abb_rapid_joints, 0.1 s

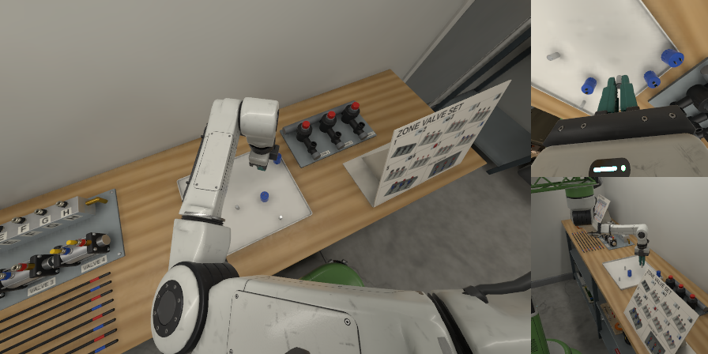R joints -69 59 96 105 -58 -92 95, 722 58 106, 0 0 -100, 74 -67 0, 11. Torso joints 594. Base. Head -28 68. Camera 492 168 630, 33 -18 -93, -47 -88 0
MoveAbsJ [-69.1,58.5,96.5,104.7,-57.8,-92.2,95.5], vmax, fine, tool0;
g_MoveTo 10.6;
Set_torso [594.1];
Set_base [0.0,0.0,0.0];
Set_head [-28.0,68.0];

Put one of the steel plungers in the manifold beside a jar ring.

MoveAbsJ [-68.0,58.1,96.4,104.9,-57.4,-92.5,94.2], vmax, fine, tool0;
g_MoveTo 0.0;
Set_head [-28.1,67.9];
